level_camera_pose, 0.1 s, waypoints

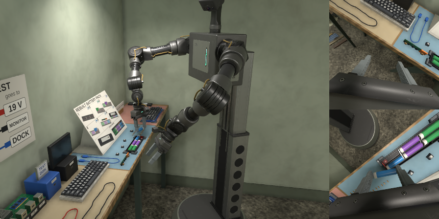R -151 630 1538, 7 100 -6, -57 -1 -82, 64. L -70 624 1138, -63 77 -13, -21 0 98, 73. Base. Camera 703, 0 31 95, 100 0 0
R462658634507600494443499418064 L482656534437577487479500598073 B500500500

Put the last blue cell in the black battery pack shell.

R465659627502600500474500403055 L482656535436576487480500598073
